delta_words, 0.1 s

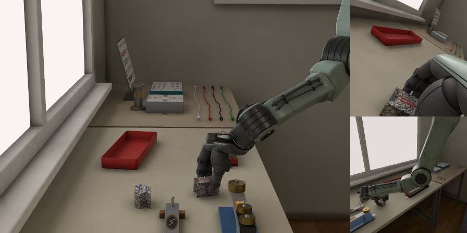R 89 511 1437, -22 97 14, -25 -19 95, 36, tips 19 28 148, 31 83 150, 8 83 149, -13 48 76. Base. Camera 544, 0 23 97, 100 -1 0

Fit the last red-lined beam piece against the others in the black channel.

R up 8 close 15t501516497i499490498m500491498r500500497 B500500500
